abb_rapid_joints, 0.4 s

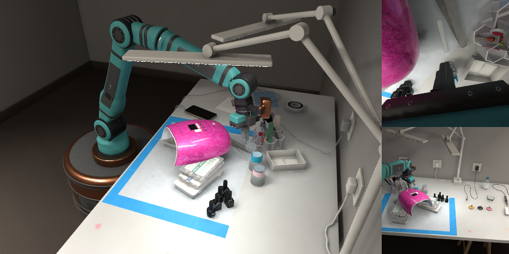R joints -33 18 89 -5 64 28, 740 427 847, 17 2 -99, -12 99 0, 0. Camera 1534 -151 1551, -76 33 -55, 41 91 -2
MoveAbsJ [-33.4,18.1,89.3,-4.8,63.7,28.2], vmax, fine, tool0;
g_MoveTo 0.0;

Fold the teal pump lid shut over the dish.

MoveAbsJ [-32.3,20.5,83.1,-4.5,67.2,26.8], vmax, fine, tool0;
